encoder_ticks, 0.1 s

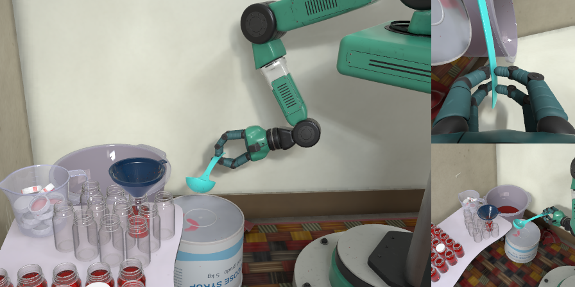R joints -3 105 112 -24 -104 -4, 486 120 318, 84 44 -33, 38 -3 92, 0, tips 18 -19 149, 18 -6 133, -18 -7 134, -18 -21 148. Torso joints 514. Camera -198 1055 872, 54 -73 -42, -79 -61 4
2016,3244,3320,1775,861,2007,0,18,-19,149,18,-6,133,-18,-7,134,-18,-21,148,514

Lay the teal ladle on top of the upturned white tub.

2019,3293,3242,1776,891,2018,0,18,-13,147,18,-9,131,-18,-11,131,-18,-16,147,514
